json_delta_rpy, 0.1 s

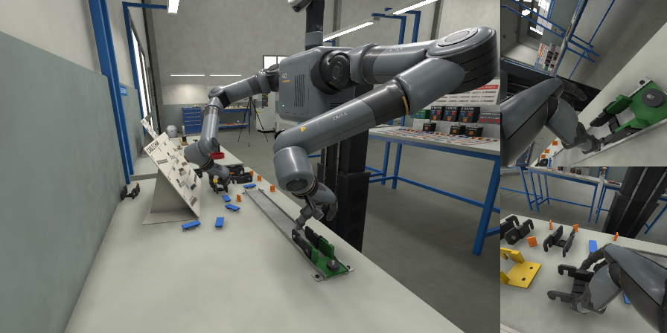R 378 -213 31, -1 -43 -90, -98 19 -8, 35, tips 16 10 124, 26 77 125, 6 45 69, -13 40 59. L 236 329 93, -3 -42 -90, 98 15 -10, 54, tips 17 1 123, 28 -94 125, 6 -44 75, -13 -40 66. Base. Camera 580 837 410, -30 -91 -27, -95 32 -3

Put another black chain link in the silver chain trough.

{"right": {"position": {"x": -0.5, "y": 0.6, "z": 7.8}, "grip": 0.20, "middle": {"middle_x": 0.0, "middle_y": 0.5, "middle_z": -2.3}, "ring": {"ring_x": 0.0, "ring_y": 1.0, "ring_z": -0.8}}, "left": {"grip": 0.57}}
